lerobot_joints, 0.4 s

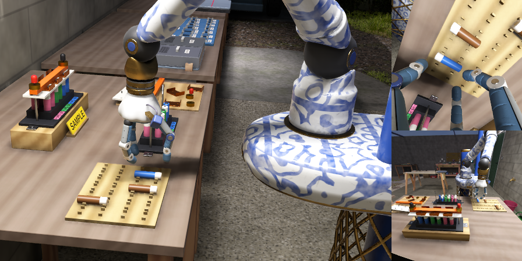R joints -53 41 -48 117 45 41 -27, 460 94 65, 2 -3 -100, 100 5 2, 52, tips 0 -62 147, 18 10 147, -18 10 147. Torso joints 591. Base. Camera 269 1100 557, 6 -92 -39, -99 -9 5
{"j1.pos": -52.9, "j2.pos": 41.5, "j3.pos": -48.2, "j4.pos": 117.0, "j5.pos": 45.3, "j6.pos": 41.1, "j7.pos": -26.6, "grip.pos": 37, "thumb_x.pos": 0.0, "thumb_y.pos": -61.6, "thumb_z.pos": 146.6, "index_x.pos": 17.7, "index_y.pos": 9.9, "index_z.pos": 147.0, "middle_x.pos": -18.0, "middle_y.pos": 10.1, "middle_z.pos": 146.5, "t1.pos": 590.5, "forward.pos": 0.0, "left.pos": 0.0, "turn_left.pos": 0.0}

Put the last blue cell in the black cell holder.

{"j1.pos": -52.6, "j2.pos": 42.5, "j3.pos": -47.5, "j4.pos": 116.3, "j5.pos": 46.4, "j6.pos": 41.7, "j7.pos": -24.7, "grip.pos": 37, "thumb_x.pos": 0.0, "thumb_y.pos": -61.8, "thumb_z.pos": 147.3, "index_x.pos": 17.6, "index_y.pos": 9.7, "index_z.pos": 147.0, "middle_x.pos": -18.1, "middle_y.pos": 10.1, "middle_z.pos": 146.5, "t1.pos": 590.5, "forward.pos": 0.1, "left.pos": -0.1, "turn_left.pos": 0.0}
